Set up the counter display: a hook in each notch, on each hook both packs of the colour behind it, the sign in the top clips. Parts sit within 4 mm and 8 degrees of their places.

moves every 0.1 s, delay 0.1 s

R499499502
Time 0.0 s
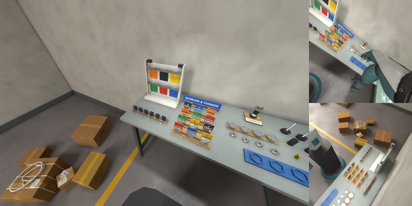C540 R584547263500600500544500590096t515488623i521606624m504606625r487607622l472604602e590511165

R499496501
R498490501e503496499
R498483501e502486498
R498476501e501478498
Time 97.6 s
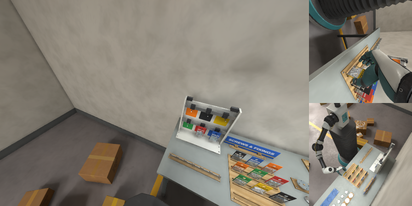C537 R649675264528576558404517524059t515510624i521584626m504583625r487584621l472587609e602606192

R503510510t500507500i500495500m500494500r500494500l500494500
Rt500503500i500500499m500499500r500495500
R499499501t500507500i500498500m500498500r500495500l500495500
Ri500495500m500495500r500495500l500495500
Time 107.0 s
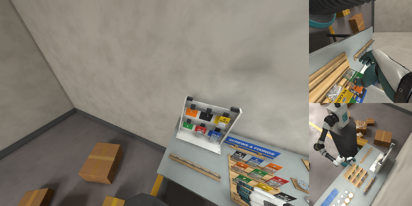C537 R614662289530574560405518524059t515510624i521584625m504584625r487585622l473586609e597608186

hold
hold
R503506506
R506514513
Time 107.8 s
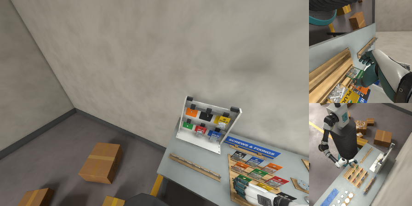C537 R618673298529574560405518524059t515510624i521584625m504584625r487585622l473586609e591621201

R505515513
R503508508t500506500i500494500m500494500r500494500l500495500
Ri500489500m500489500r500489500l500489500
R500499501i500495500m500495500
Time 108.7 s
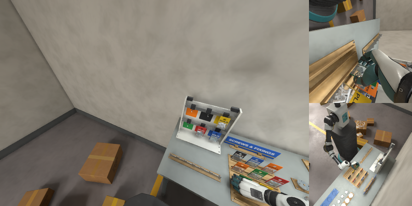C537 R620679303529574560405518524047t515516624i521578625m504577625r487573622l472575609e589623208

Rt500510499i500492499m500494499r500498499l500498500
Rm501493499r500497499
R500493500
R500485500r500498500
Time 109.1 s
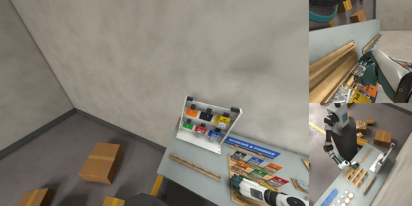C537 R620679303529574560405518524045t515518624i521577625m504577625r487573621l472573609e590623207

R495480505
R487480513
R478483523
R469488534t499511498i500498500m500492498l500498500
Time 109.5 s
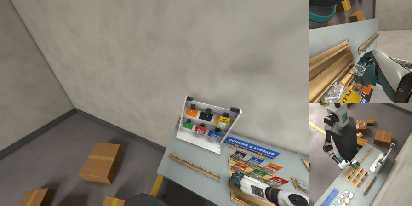C537 R619673305530574560405518524041t516517624i521570624m504577626r487573622l472572609e590622207

R463491541
R461493543500500501500
R461493542
R462493541
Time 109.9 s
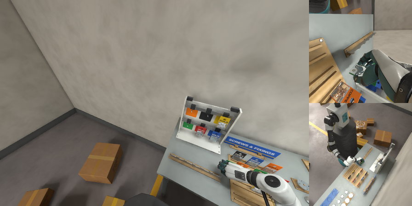C537 R603669322529574560405518524040t516518624i521569624m504577626r487573622l472571609e581629222

R462492541
R461492542
R461492542t498510498m501491498r501497499
R461492542
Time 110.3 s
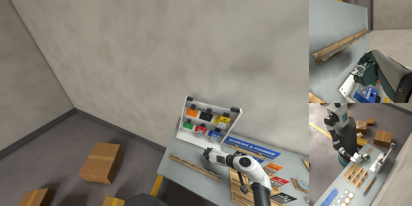C537 R588667340529575560405518524040t516518624i521568624m504577626r487573622l472570609e570631238

R461492542
R461493542499500500500
R462493541
R462492540
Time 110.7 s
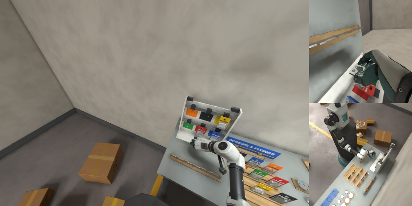C537 R572665357529575559405518524040t515517624i521568624m504577626r488573621l472570609e559628254

R466493538
R474495535
R484498529
R492500522
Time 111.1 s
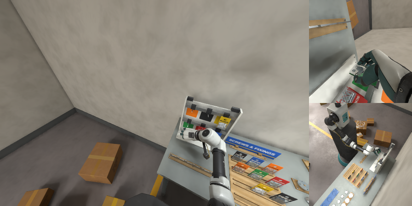C537 R561663371529575559405518524040t515517624i521568624m504577626r488573621l472570609e555623264

R497500513
R499499505
hold
R498498499500499500500
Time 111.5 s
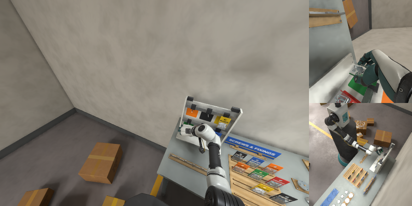C537 R559664377529575559405518524040t515517624i521568624m504577626r488573621l472570609e555618269

Rt497511498i500501500r500498500
hold
hold
hold
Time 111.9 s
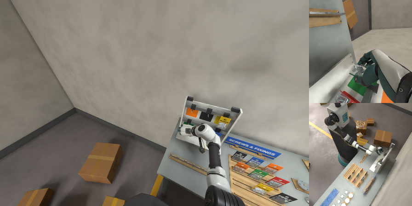C537 R559663377529575559404518523040t514517624i521569624m504577626r488573622l472570609e555618270

hold
R499498499t499511499i500499500
R499498498
hold
hold
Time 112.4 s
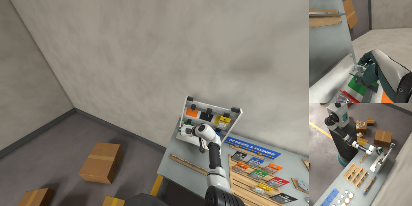C537 R559663377529575559404518523040t514517624i521568624m504577626r488573622l472570609e555618269

R499498500
hold
R501499503
R503502508
R505504511500500501500
R505504512
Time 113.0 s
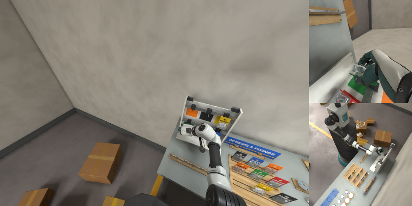C537 R560664379529575559404518523040t514517624i521568624m504577626r488573622l472570609e556617271

R506504514t500511498
R506502517
R507501517
R505501511
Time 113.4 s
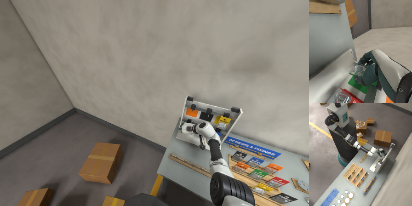C537 R563666385528576559404517523040t515517624i521568624m504577626r488573622l472570609e561608278

R502503504
hold
hold
R498499499
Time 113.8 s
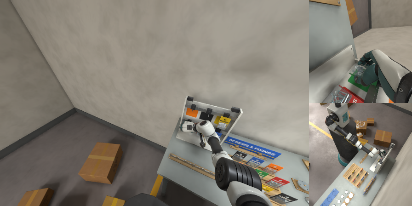C537 R565668388528576559404517523040t515517624i521568624m504577626r488573622l472570609e564598284

hold
hold
Rm500492498
Rt500505499m500496499r500499500
R499499498t500499500m500501500r500501500
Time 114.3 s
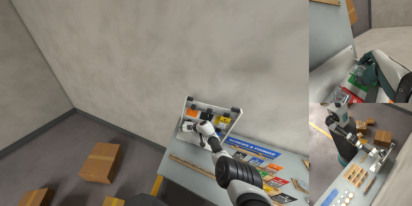C537 R565668388528576559404517523040t515517624i521568624m504577626r488573622l472570609e564597285

Rt500498500i500503500m500502500r500503500l500503500
R499499499t500496500i500505500m500504500r500505500l500505500
Rt500494500i500511501m500507500r500509500l500514500
Rt500496500i500510501m500504500r500507500
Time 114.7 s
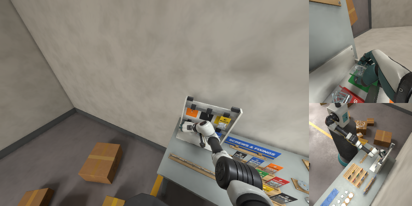C537 R565668388528576559404517523047t515514624i521572624m504580626r488577622l472574610e564596286

Ri500508501m500501500
hold
R498498498i500502500
hold
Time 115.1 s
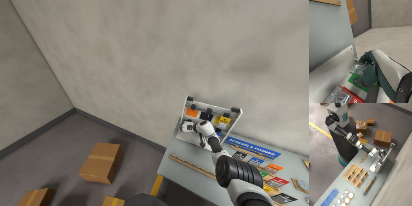C537 R565668388528576559404517523056t515511624i521581626m504583626r488583622l472585610e564596285

R498498498
hold
hold
hold
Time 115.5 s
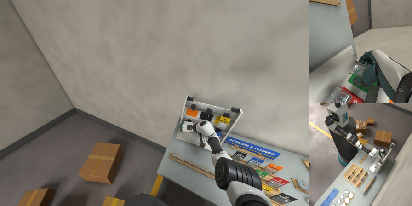C537 R565668388528576559404517523057t515511624i521582625m504583626r488583622l472585610e564598285

R496497494t500499500i500502500m500501499r500502500l500502500
R493496487
R492497482m500501500r500501500
R494495477
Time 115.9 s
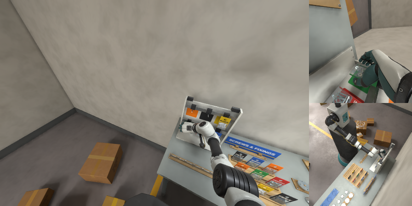C537 R563668385528576559404517523058t515510624i521583625m504583625r488584622l472587609e561605280

R495494471
R496494466
R506493462
R519493457
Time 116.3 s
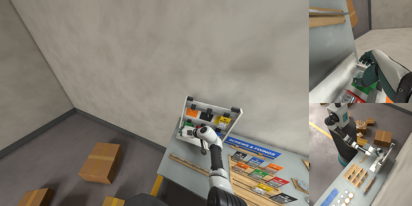C537 R562666373528576559404517523059t515510624i521584625m504584625r487584622l472587609e556623264

R529493453501501499500
R532493453
R533493452
R532493452
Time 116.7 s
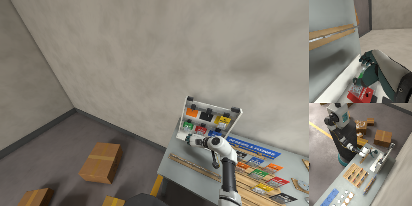C537 R572664356529575560405517524059t515510624i521584625m504584625r487584622l472587609e560629251

R531493452
R531493453
R532494453
R532494453
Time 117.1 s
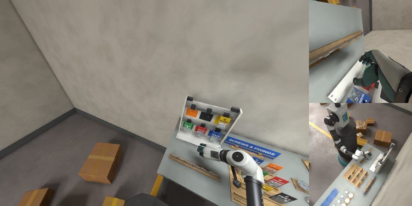C537 R585662336529575560405517524059t515510624i521584625m504584625r488584622l472587609e571632233

R532494453
R531493453
R531494452
R531494453
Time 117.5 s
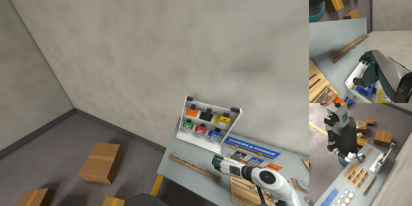C537 R598659317529575560405517524059t515510624i521584625m504584625r487584622l472587609e584627213

R532494454
R533495454501501499500
R535499457
R538504460
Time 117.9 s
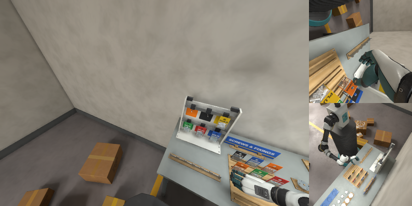C537 R612657297529575560405517525059t515510624i521584625m504584625r487584622l472587609e596613193

R538507467
R534509474
R527508482
R518506488
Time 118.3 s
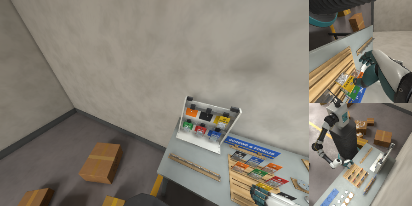C537 R629661282529574560405517525059t515510624i521584625m504584625r488584622l472587609e602601184

R510503494
hold
R500499500
hold
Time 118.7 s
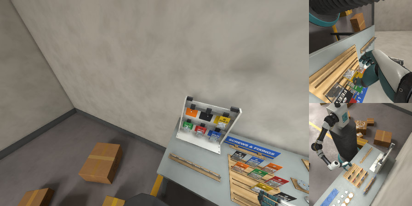C537 R633662279530574560405518525059t515510624i521584625m504584625r488584622l472587609e603601184

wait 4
R499499502
hold
R499499502
hold
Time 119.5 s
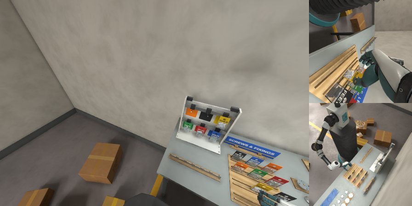C537 R633662280530574560405518525059t515510624i521584625m504584625r488584622l472587609e602601184

hold
R503506506
R506514513
R509524520
R511529525499499500500
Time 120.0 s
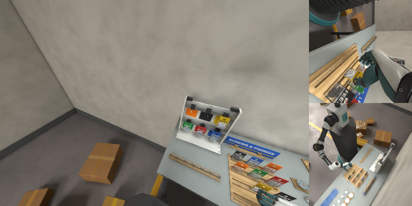C537 R634665282530574560405518525059t515510624i521584625m504584625r488584622l472587609e601606189

R510528525
R508523521
R505515513500500499500
R503508508t500506500i500494500m500494500r500494500l500495500
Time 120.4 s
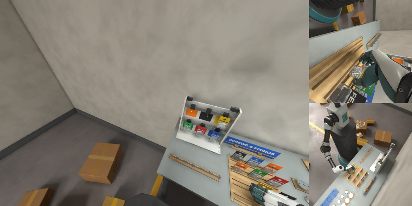C537 R638677291529575560405518524059t515510624i521584625m504584625r488584622l472587609e597616205

R501502503i500489500m500489500r500489500l500489500
Ri500493500m500495500r500494500
R500498500t500504500i500495500m500494500r500495500l500497499
Rt500502500i499500500m500499499r500495500l500496500
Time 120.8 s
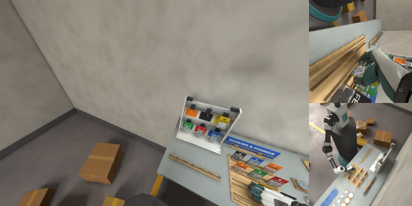C537 R640679293529574560405518524047t515514624i521576626m504577626r488576622l472576609e597617209

Rt501506500i500498500m500497499
Rt501510499i500496499m501496499
Rt501511499i500495499
Rt500511498i500494499m500494499r500497499l500498500
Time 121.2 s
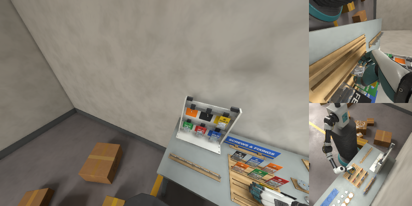C537 R640679293529574560405518524045t515516624i521575625m504577625r487572622l472573610e597617209

Rm500492499l500497500
R499494500t499510499i500497500
R498485500
R495475506
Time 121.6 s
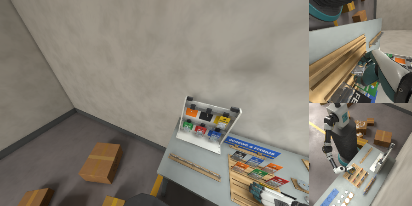C537 R640679293529574560405518524040t516517624i521569624m504577626r487572622l472571610e597617209

R490469515
R484466525
R478466533
R475467538
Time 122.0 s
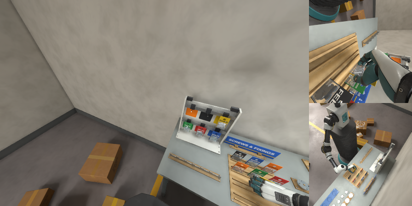C537 R636668299530574560405518524040t516517624i521568625m504576626r487572622l472570610e599615207

R474467539
R474467539500500501500t498509498i500501500r501498500
R474467539
R474466539
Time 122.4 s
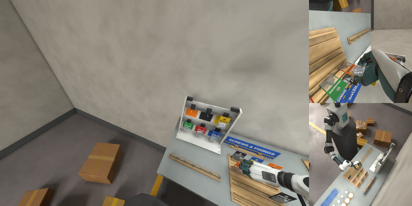C537 R626655314529574560405518524040t516517624i521568625m504576626r487572622l472570610e598617216

R474467538t498510499
R474467538i500499500r500497499
R474467539
R474466539
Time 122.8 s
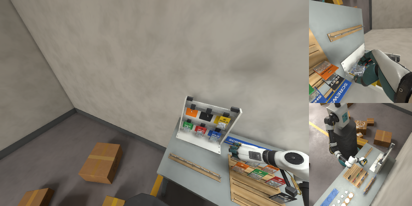C537 R615640332529575560405518524040t515517624i521569625m504576626r488572622l472570610e593618236

R474467538t498511498
R478472535
R483480532
R489488527t498509499i500501500r500498500
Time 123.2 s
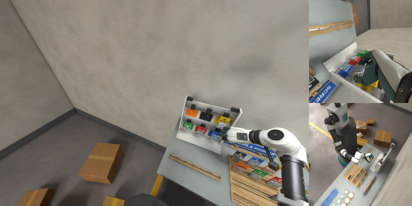C537 R607629346529575560405518524040t515517624i521568625m504576626r488572622l472570610e590616248

R493495521
R497498513500500500500
hold
R499498501t499511498i500499500m501493498r500497499
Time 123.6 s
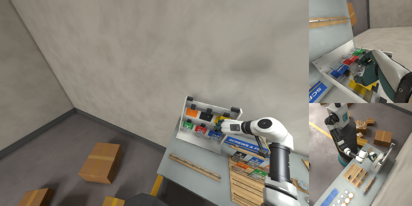C537 R604627355529575560405518524041t514517624i521569625m504576626r487572622l472570610e587612258

hold
hold
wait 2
R498498498
hold
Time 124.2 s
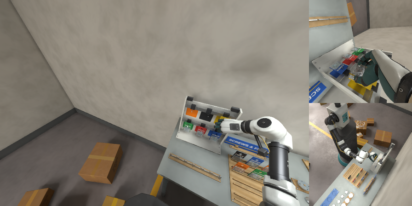C537 R604627355529575560405518524040t515517624i521568625m504576626r487572622l472570610e587612258

hold
hold
R501501505
R503503510
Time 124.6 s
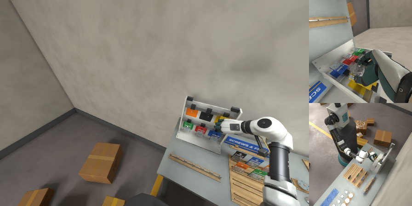C537 R604627355529575560405518524040t515517624i521568625m504576626r487572622l472570610e587612257

R504504514
R505504514
R503505510
R502505506
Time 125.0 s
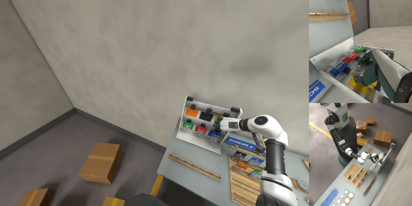C537 R606630361529575560405518524040t514517624i521568625m504576626r487572622l472570610e586609261

hold
hold
R498498499
hold
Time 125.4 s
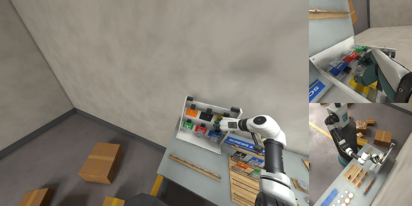C537 R607631362529575560405518524040t515517624i521568625m504576626r487572622l472570610e586609262

hold
R499499500t500505499m500496499r500499500
Rt499500500m500499500r500499500
Rt500498500i500502500m500502500r500502500l500502500
R498499499t500496500i500505500m500504500r500504500l500505500
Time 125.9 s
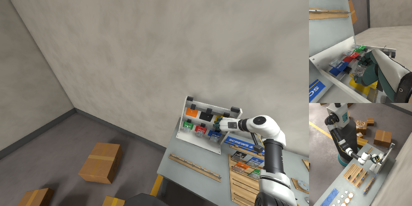C537 R607631362529575560405518524042t514516624i521568625m504577626r487572622l472570610e586609262

Rt500494500i500512501m500508500r500511500l500513500
Rt501495500m500506499l501511500
Rt501498500i500508500m500502499r500506500l501508499
hold
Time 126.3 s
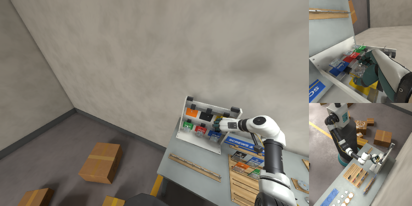C537 R607632362529575560405518524056t515510624i521579625m504584626r487583622l472583610e586609262

R497497495t500499500i500503500m501500500r500501500l500503500
R494496486t500499500m500501500
R496497472i500502500
R502500458i500501500
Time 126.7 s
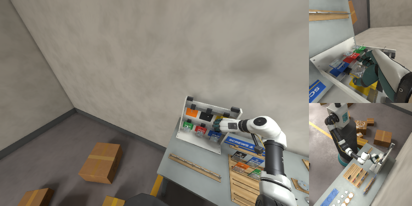C537 R606631359529575560405518524058t515510624i521583625m504584625r487584622l472586609e586610260

R512505451
R520510450
R525512451
R527513452
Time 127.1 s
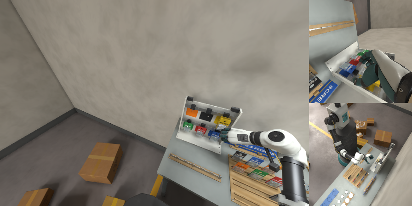C537 R612634339529575560405518524059t515510624i521584625m504584625r487584622l472586609e594617238

R527513453
R527513452
R527513452
R526513452
